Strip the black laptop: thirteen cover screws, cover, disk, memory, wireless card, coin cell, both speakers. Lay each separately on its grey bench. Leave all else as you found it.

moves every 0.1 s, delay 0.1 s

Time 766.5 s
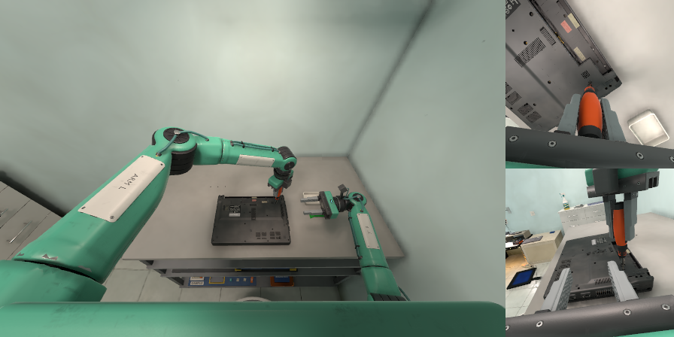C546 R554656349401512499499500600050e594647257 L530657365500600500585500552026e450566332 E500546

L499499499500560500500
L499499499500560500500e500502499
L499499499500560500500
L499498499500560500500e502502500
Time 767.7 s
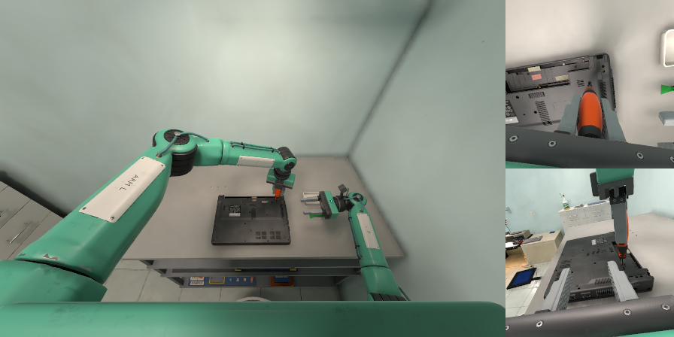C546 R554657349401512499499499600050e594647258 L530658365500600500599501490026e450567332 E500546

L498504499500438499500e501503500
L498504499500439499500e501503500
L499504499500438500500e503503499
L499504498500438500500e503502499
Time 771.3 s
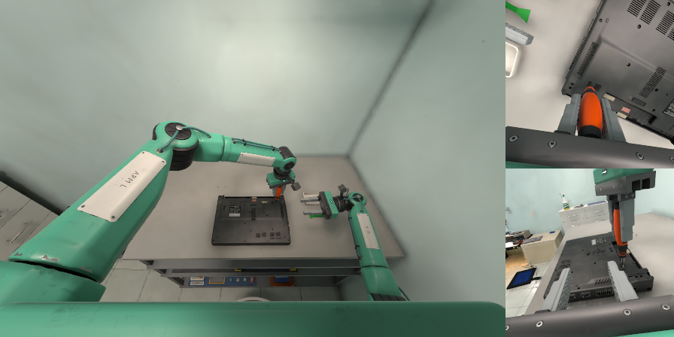C546 R554657349401512499499500600050e594647257 L530657365500600500400500491026e451562332 E500546

L499499498500560500500
L499499499500559500500e500504499
L499499499500560500500
L499499499500561500500e501503499
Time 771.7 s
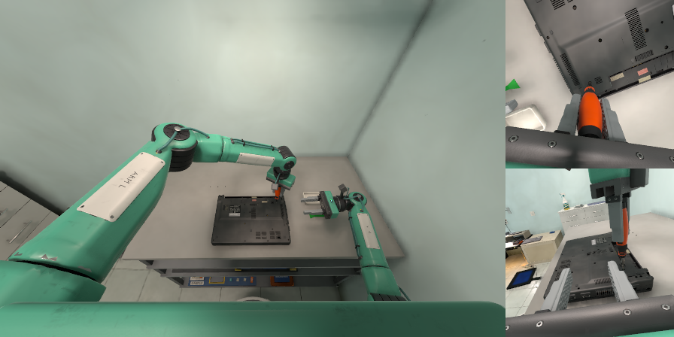C546 R554657349401512499499499600050e594647257 L530657365500600499431500572026e451564332 E500546

L499499499500560500500
L499498499501560500500e501504500
L499499499500560500500
L499499499500560500500e500504499
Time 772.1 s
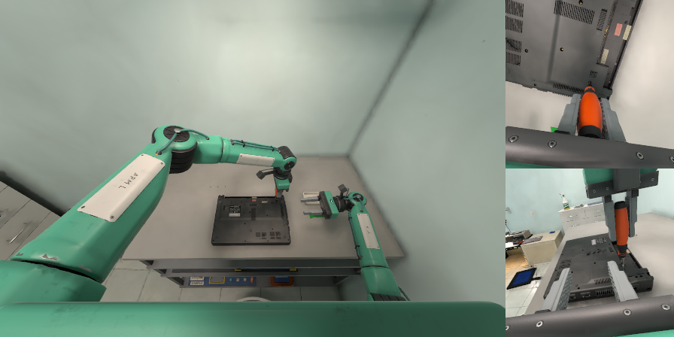C546 R554657349401512499499500600050e594647257 L530657365500600500512501599026e450565332 E500546

L499499499500561500500
L499499499500559500500e500502499
L499499499500560500500
L499498500500560499500e501502500
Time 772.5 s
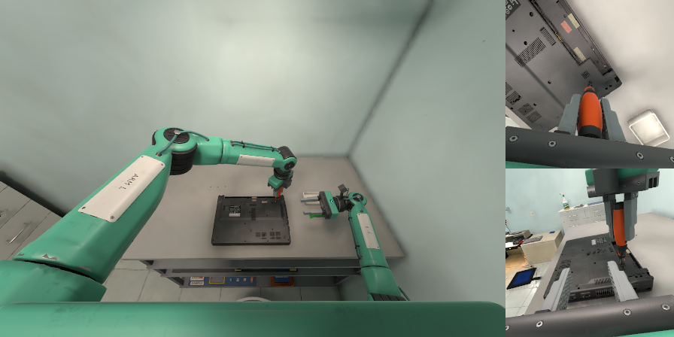C546 R554657349401512499499500600050e594647257 L530657365499600500586501552026e450566332 E500546

L499499499500560499500
L499498499501560500500e502501500
L499499499501560500500
L499498499500560500500e502503500
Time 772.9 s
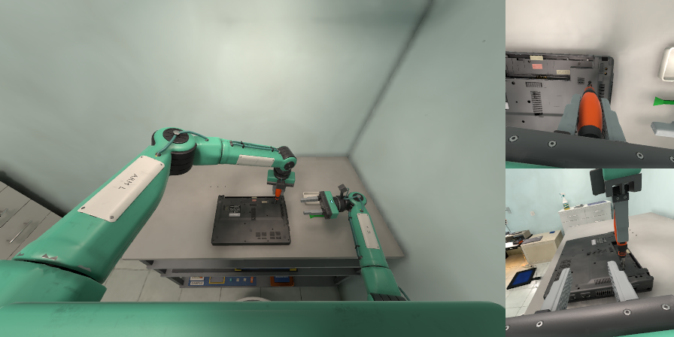C546 R554657349401512499499499600050e594647257 L530657365500600500594500465026e450566332 E500546

L499500499500556500500
L499502499500535500500
L499505498500509500500
L499504498500478500500e504503499
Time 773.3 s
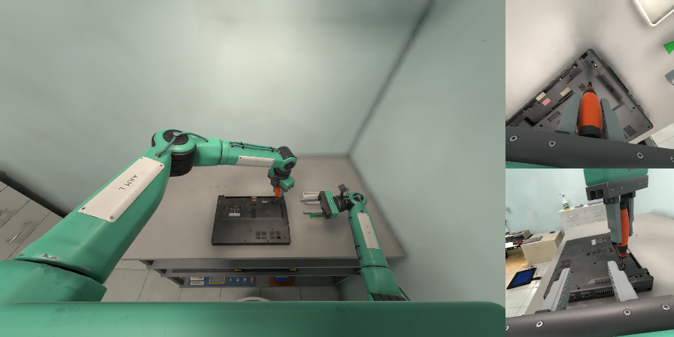C546 R554656349401512499499499600050e594647257 L530658365500600500564500423026e450567332 E500546

L499504499500453500500e504502499
L499504499500441499500e503502500
L499504499500438499500e503503500
L499504499500438499500e503503500
